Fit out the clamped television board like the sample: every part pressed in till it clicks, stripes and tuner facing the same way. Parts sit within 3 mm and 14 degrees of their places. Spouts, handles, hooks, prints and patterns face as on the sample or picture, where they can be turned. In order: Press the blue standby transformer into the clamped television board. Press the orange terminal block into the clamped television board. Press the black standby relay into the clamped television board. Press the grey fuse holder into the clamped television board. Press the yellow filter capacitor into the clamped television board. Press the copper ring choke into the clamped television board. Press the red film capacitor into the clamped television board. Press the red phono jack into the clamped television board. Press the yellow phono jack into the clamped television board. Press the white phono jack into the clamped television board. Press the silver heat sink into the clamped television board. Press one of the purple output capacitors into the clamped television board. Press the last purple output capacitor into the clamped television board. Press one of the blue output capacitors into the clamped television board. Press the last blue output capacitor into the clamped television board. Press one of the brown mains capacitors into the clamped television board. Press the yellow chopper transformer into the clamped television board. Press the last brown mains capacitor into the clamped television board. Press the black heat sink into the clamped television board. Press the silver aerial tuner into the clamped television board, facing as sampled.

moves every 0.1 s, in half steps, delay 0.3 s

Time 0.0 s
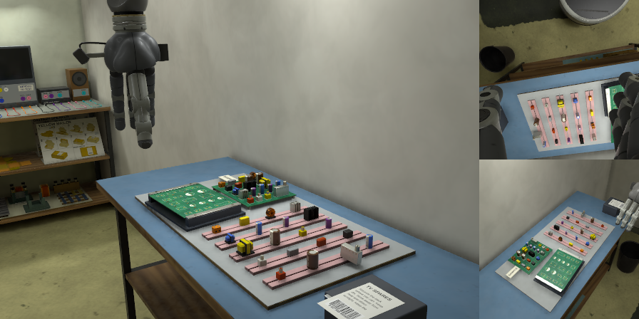C516 R451545474500600500471500596152t500408676i530590678m500590678r470590678e368427496

hold
B504500496
B514500486
B528499472
B542499459
R506502498 B551498451
R502502498 B557497444
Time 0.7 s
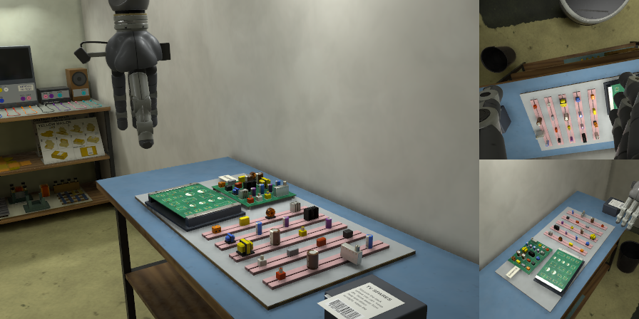C516 R455545470500600500475500597152t500408676i530590678m500590678r470590678e374427495

B559497442
B558497445
B553497449
B545498456
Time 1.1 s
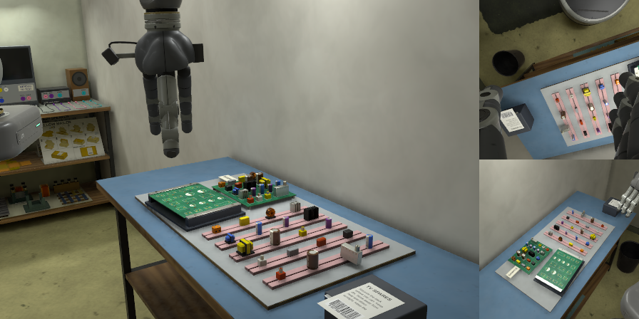C516 R473545452500600500491500600152t500408676i530590678m500590678r470590678e396427491

B534499469
B521499481
hold
R497496503
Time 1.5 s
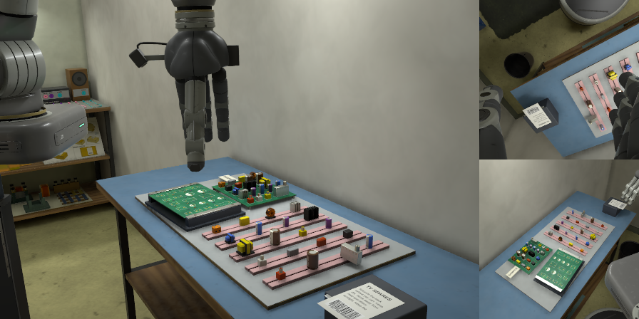C516 R485545436500600500505500600152t500408676i530590678m500590678r470590678e414427485

hold
hold
hold
hold
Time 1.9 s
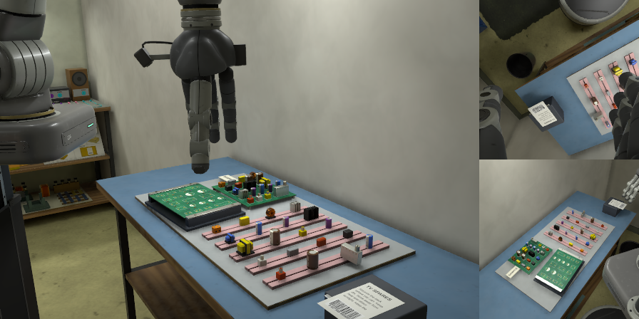C516 R486545435500600500506500600152t500408676i530590678m500590678r470590678e416427484

hold
R500500500
hold
hold
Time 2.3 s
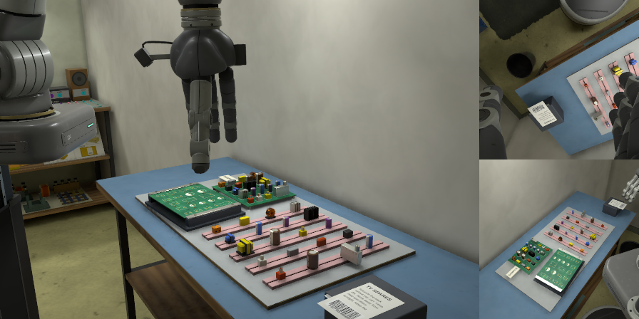C516 R486545435500600500506500600152t500408676i530590678m500590678r470590678e416427484

Ri500501500r500501500
Ri500508497r500508497
Ri500517491r500517491
Ri500528483r500528483
hold
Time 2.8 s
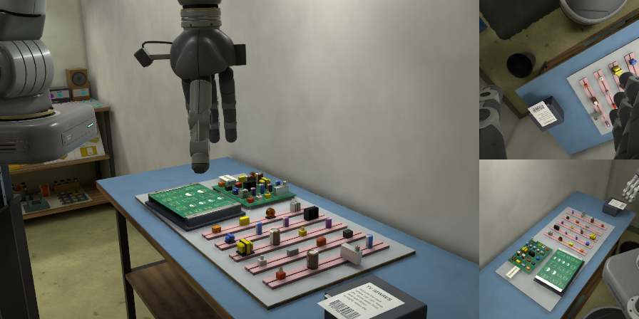C516 R486545435500600500506500600152t500408676i530593677m500590678r470593677e416427484

Ri500516489r500516489
Ri500508493r500508493
hold
hold
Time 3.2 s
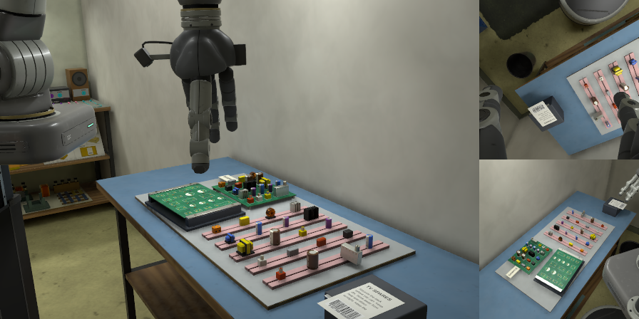C516 R486545435500600500506500600152t500407676i530620661m500590678r470620661e416427484

Rt500497497i500504497m500502498r500503497
Rt500495497m500490503
Rt500517507m500485505
Rt500523509m500485505r500504496
Rt500523508m500484504
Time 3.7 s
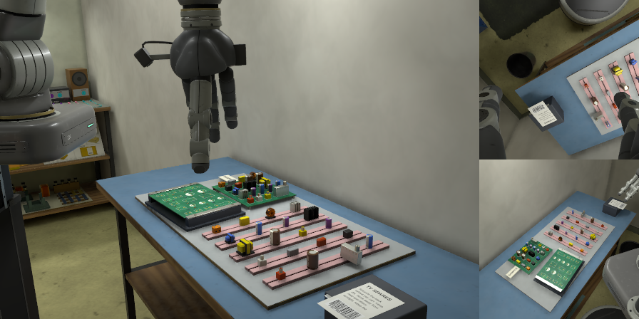C516 R486545435500600500506500600152t500405674i530624658m500589678r470622660e416427484

Rt500522506m500484503
Rt500517504m500484503
Rt500513502m500484502
Rt500509501m500484501
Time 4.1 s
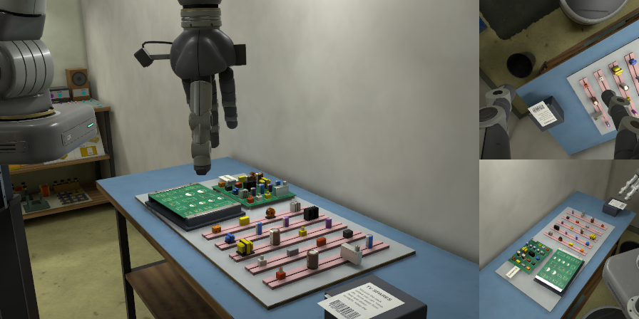C516 R486545435500600500506500600116t500429683i530625656m500568684r470621660e416427484

Rt500507500m500484500
Rt500507500m500485500
Rt500508499m500488499
R501500502t500493495i500499501m500477491r500503497
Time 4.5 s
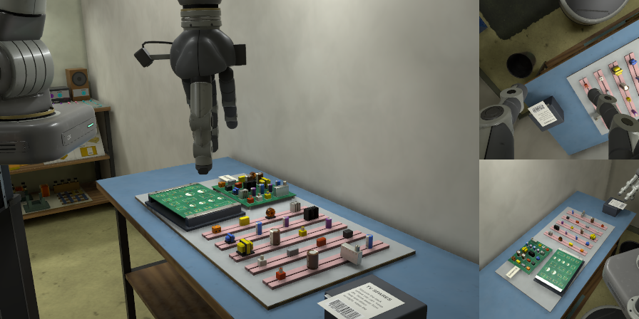C516 R486545435500600500506500600083t500442686i530625656m500548686r470621660e416427484

R501504516500496500500t500503495m500470493
R502510535500492500500t500531493m500486495
R506520561500488500500t500525495m500502498r500503497
R508528583502484499500t500521495
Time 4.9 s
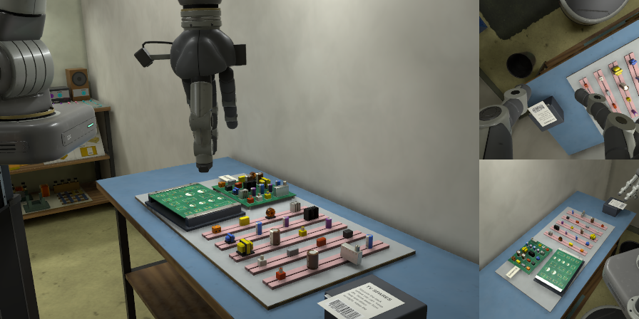C516 R486545436500600500505500600055t500444682i530625657m500522680r470621661e415427485

R509532593502482499500
R508534598502480499500r500503497
R509536600502480499500t500502499
R509538600502480499500r500503497
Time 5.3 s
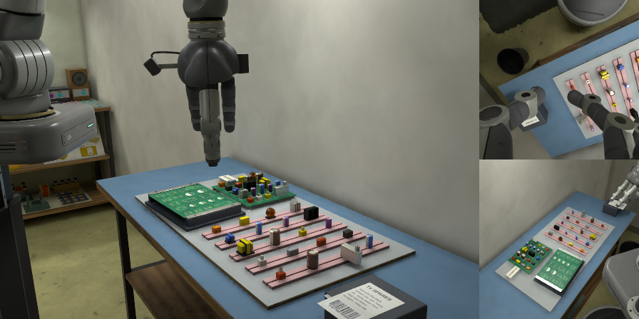C516 R488551453500600501494499600029t500471677i530625657m500524678r470619662e415426489

R508542598502480501500r500506494
R508544596502480501500
R509546595502480499500
R509548593502480499500
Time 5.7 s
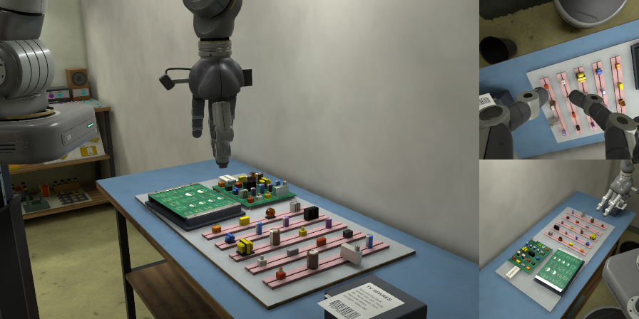C516 R489560475500600502478498598028t500473676i530625657m500524678r470618663e417426493

R507554588502480499500
R508560583502480499500
R506564571502480499500
R505562553502484499500
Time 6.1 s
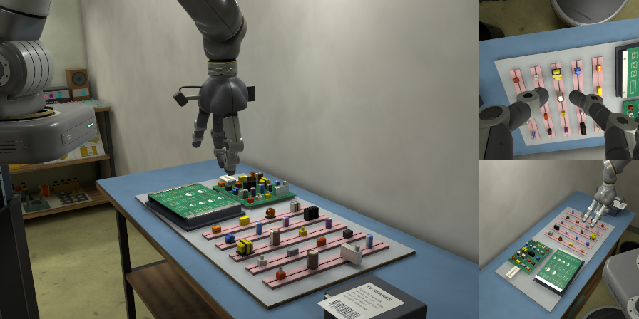C516 R491571495499600502464498593028t500473676i530625657m500524678r470619662e425429496

R503550530502488499500
R500534515502492499500
R499520504
R500510500500498500500
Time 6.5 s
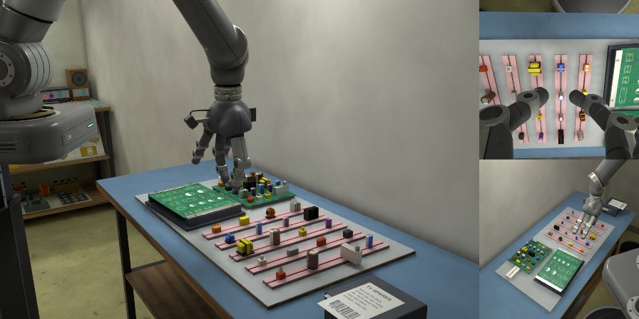C516 R493584507498600503452497588028t500473676i530625657m500524678r470619662e436435498

R500504500
hold
hold
hold
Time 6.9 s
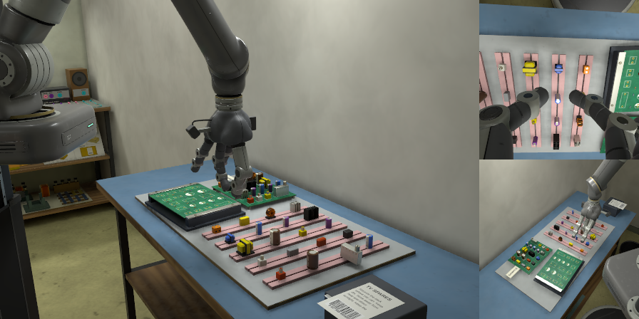C516 R493587508498600503450497587028t500473676i530625657m500524678r470619662e438437498

R500504500
R500518500e499518502
R500534500e497536503
R500544500e498544501
R499546498e502544499
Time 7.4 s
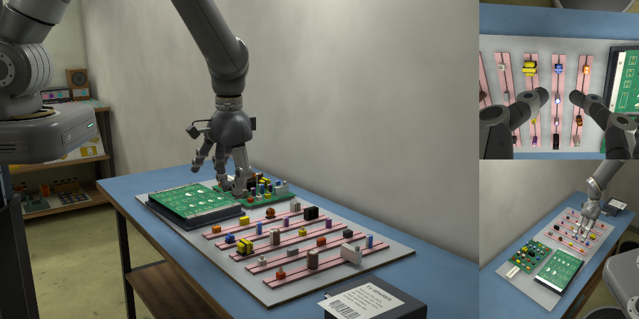C516 R492588508498600503450497587028t500473676i530625657m500524678r470619662e439438498

R499542498e500542500
R500530500e496532501
hold
hold
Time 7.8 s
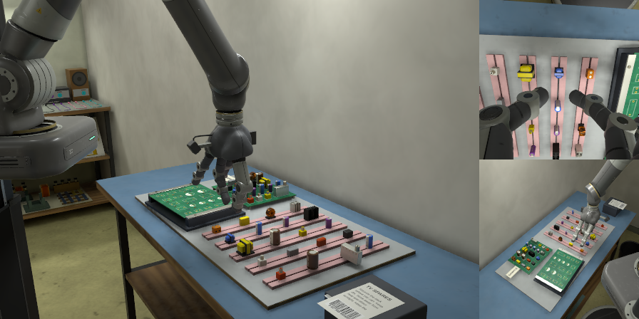C516 R492598508498600503450497587028t500473676i530625657m500524678r470619662e439448499

hold
hold
hold
R498522501
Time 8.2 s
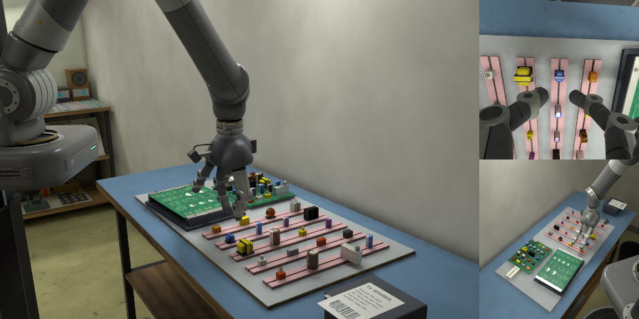C516 R492600508498600503450497587028t500473676i530625657m500524678r470619662e438450499

R496542499500498500500
R494550500
R494546500
R496536499
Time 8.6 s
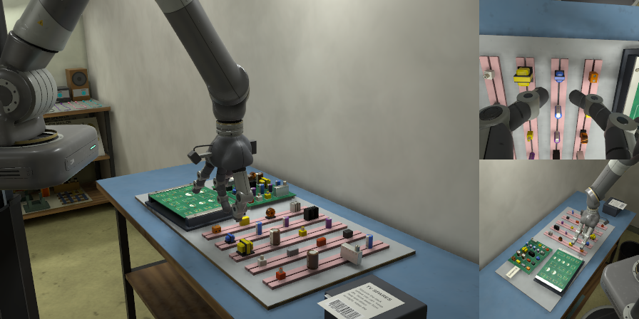C516 R492603508498600503450497587028t500473676i530625657m500524678r470619662e442452499

R498528501
R501520502
R500514500
R500508500
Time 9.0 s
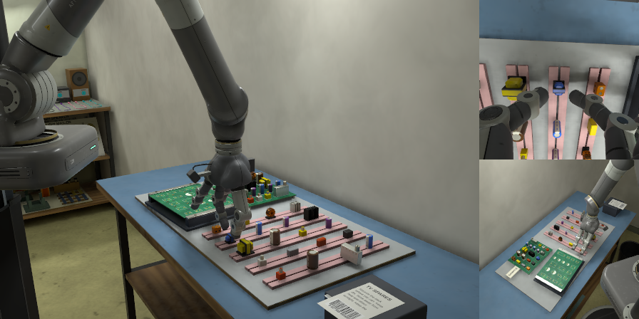C516 R491613508498600503450497586028t500473676i530625657m500524678r470619662e447457498

R500504500
R500502500
hold
hold
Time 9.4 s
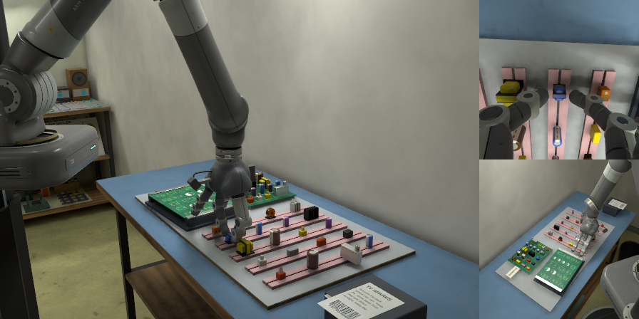C516 R491616508498600503450497586028t500473676i530625657m500524678r470619662e449458499

Rt500505500m500496500
Rt500506500
Rt500506500m500495500
Rt500506500m500495500
Rt500506500m500495500
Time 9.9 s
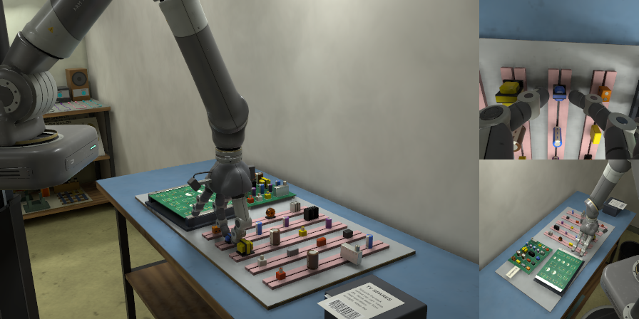C516 R491616508498600503450497586022t500476676i530625657m500522678r470619662e449458499

Rt500501499m500499499
Rt500509496i500497503m500486494r500504497
Rt500518492i500493506m500472487r500501500
Rt500524489i500493506m500464482r500496503
R500498500i500492506m500466482r500491507
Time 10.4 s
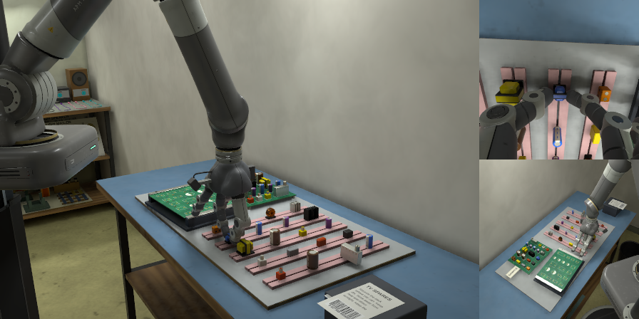C516 R491616508498600503450497586016t500480676i530624657m500519678r470619662e449458499

R500492500i500492506m500465482r500492506
R500480500t500523489i500492506r500496503
R497466503i500492505r500498501
R486444517502498499500i500492505
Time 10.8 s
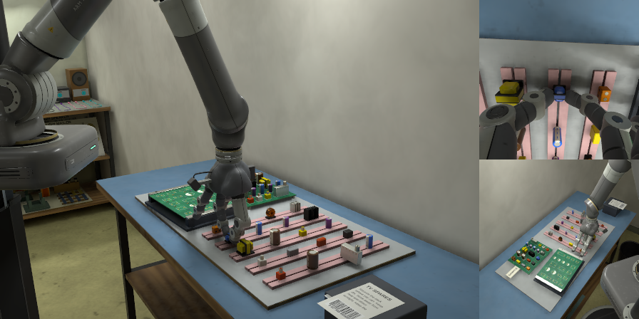C516 R491615508498600503450497586012t500482675i530616664m500517677r470612668e449458499

R473432535i500493504
R456448557501498502500i500492504r500496502
R443472575r500494503
R437490583501496502500i500494503r500494503
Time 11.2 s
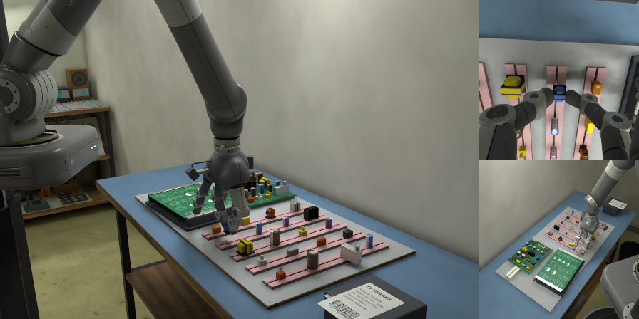C516 R489606511499600504449496586012t500482675i530606671m500517677r470608670e439450499

R434496586i500494503r500494503
R434500586502498501500r500494503e476490545
R436500586503498503500
R436500586502496501500i500499500r500496502
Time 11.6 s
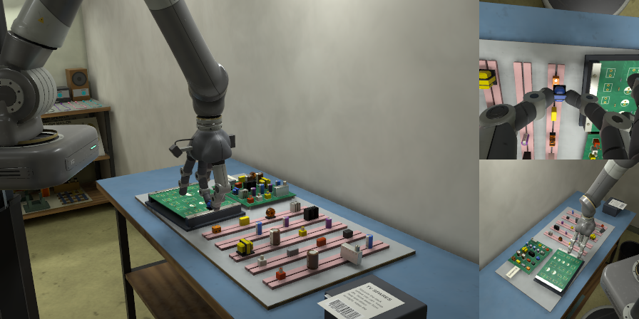C516 R477600527498600504447496585012t500482675i530598675m500517677r470602673e431445508

R435502582
R439506576502498501500
R449512567
R467520545
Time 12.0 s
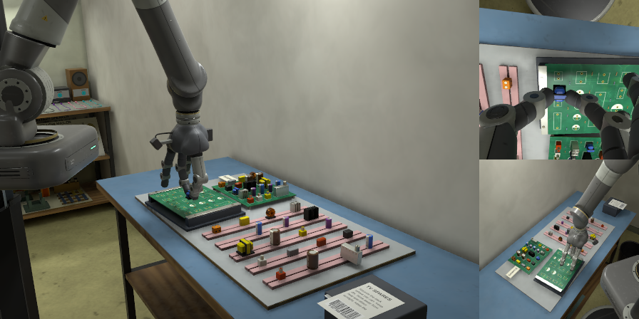C516 R462600546497600504445495584012t500482675i530594677m500517677r470597676e426444518

R484522524501498502500
R494518508
R498512501
hold
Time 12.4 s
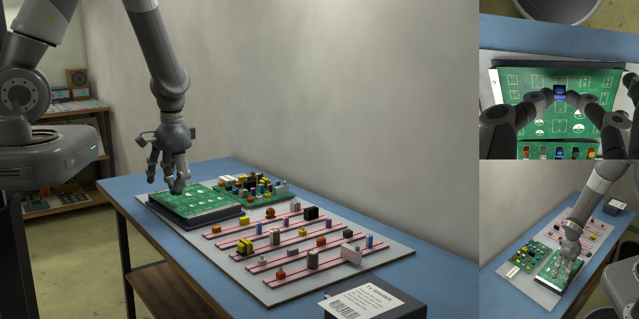C516 R452603559497600505445494583012t500482675i530594676m500517677r470596676e426445525

hold
hold
R504504499
R504508499499498498500
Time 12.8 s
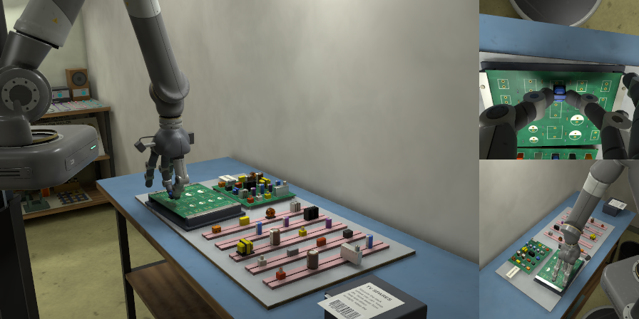C516 R452606559496600505445494583012t500482675i530594676m500517677r470596676e428446526

R504510499497498497500
R501510498
R500508500
R499508498
R500508500
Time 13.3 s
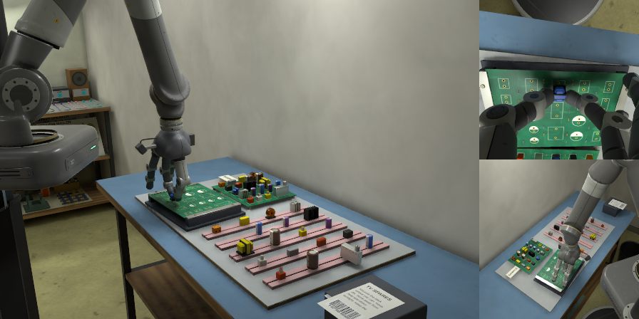C516 R453607559497600504444495582012t500482675i530594676m500517677r470596676e429447528

R500506500
R500504500
hold
R500500500
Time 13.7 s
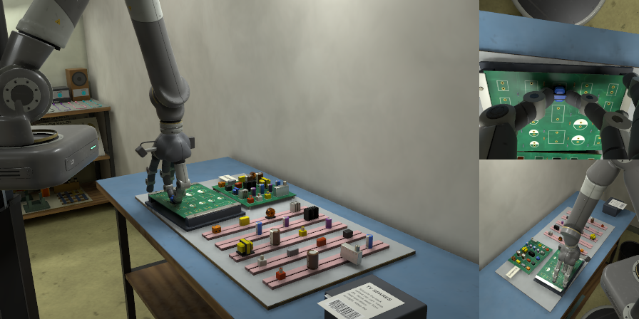C516 R453609559497600504444495583012t500482675i530594676m500517677r470596676e430448529

hold
R500502500
R500510500
R500518500
R499524498
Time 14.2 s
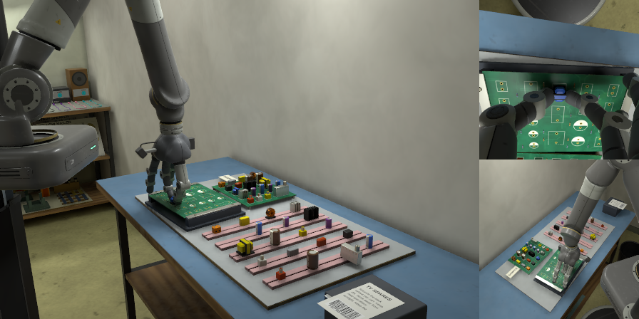C516 R453610559497600504444495583012t500482675i530594676m500517677r470596676e430449529

R500528500
R499532498
R498534499
hold
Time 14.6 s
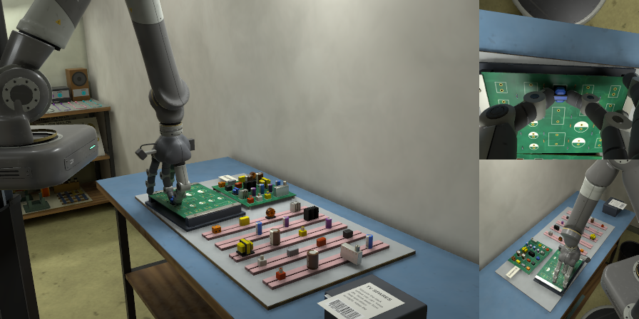C516 R453610559498600504444495583012t500483674i530594676m500518676r470596676e431449530

R498530499
R498516501
R498502501
R498502499
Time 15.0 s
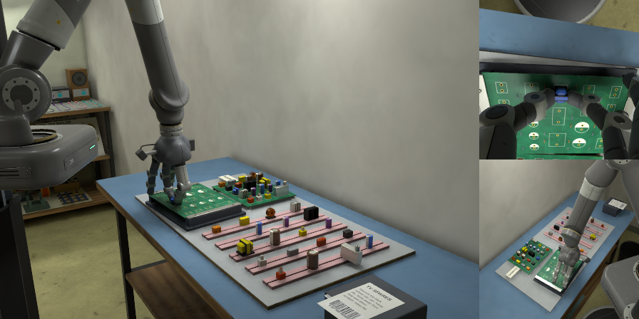C516 R453611559498600504444496582012t500484673i530594676m500519676r470596676e431449530

R498504499
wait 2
R498502499t500512496m500481493
R498500499t500501500m500499500
R498500499t500499500m500501500
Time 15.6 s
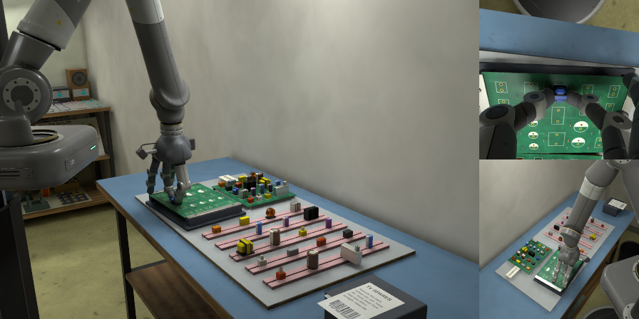C516 R453610559498600504444495582012t500482674i530594676m500518677r470596676e431449529

Rt500498500m500502500
R498500499t500497499m500503499
R498496501
R500482500
R505470496500506500500m500499500
R521472473500530500500t500498501i500509496m500500501r500508496
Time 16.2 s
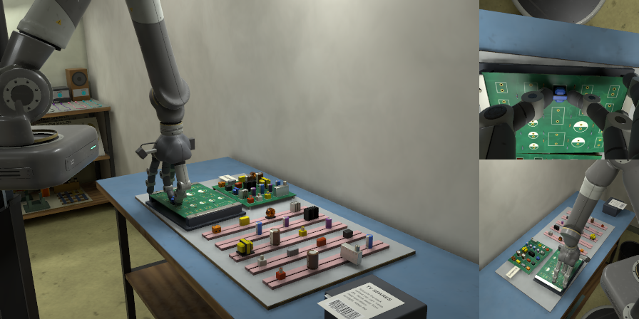C516 R453610559497600504444495583019t500479675i530594676m500521677r470596676e430449529

R539480449500558500500t500497501i500517491m500501501r500517490
R552490437500578500500t500496501i500517490m500502501r500520487
R555496434498586501500i500516489r500516489e502500493
R554500436498588501500i500514490r500512491
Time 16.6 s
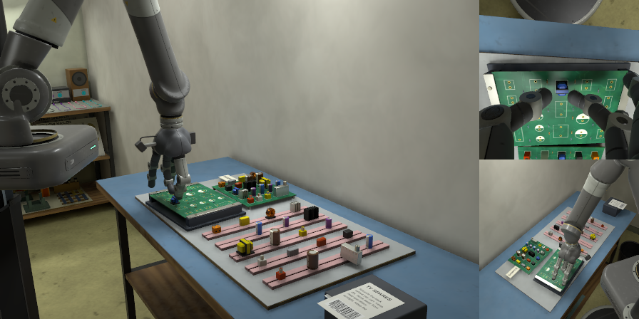C516 R456604555498600504458496590022t500477675i530599674m500522677r470600674e426445524

R554500436498590499500t500498501i500510492r500509493
R553500432498590499500i500506495
R554502434498588501500
R549508440498582501500i500502498
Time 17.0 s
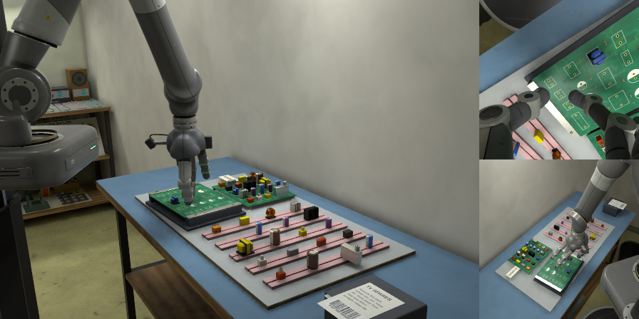C516 R468603541500600504522496597026t500474675i530621661m500524678r470620661e428445522

R543514448498570501500
R529520464498546499500
R517522480499522498500
R506520492499508498500
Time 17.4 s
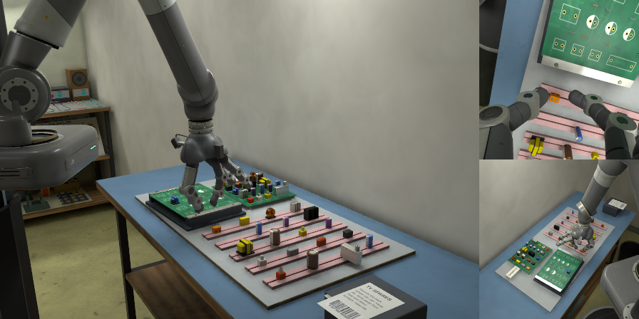C516 R479605527502600502577497563027t500473676i530624657m500524678r470624658e433448522

R501512498
R500506500500498500500
hold
R500500500
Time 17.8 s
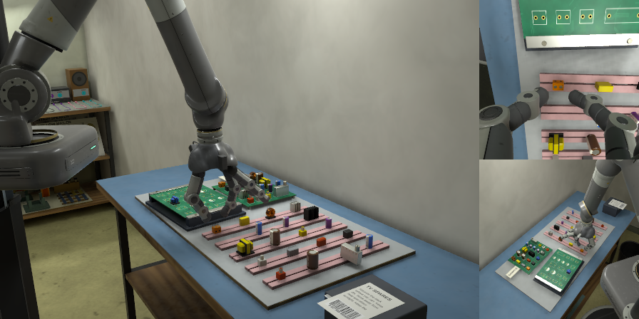C516 R482609522502600501587497549027t500473676i530624657m500524678r470624658e437451522

hold
hold
R499508498
R499516498500498500500
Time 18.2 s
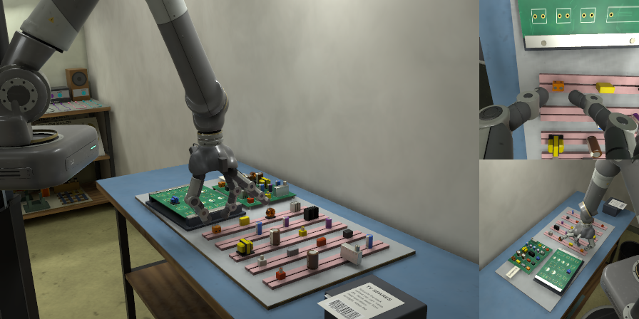C516 R482609523502600501587497550027t500473676i530624657m500524678r470624658e437451522

R499522498
R500524500
R500522500
R500514500
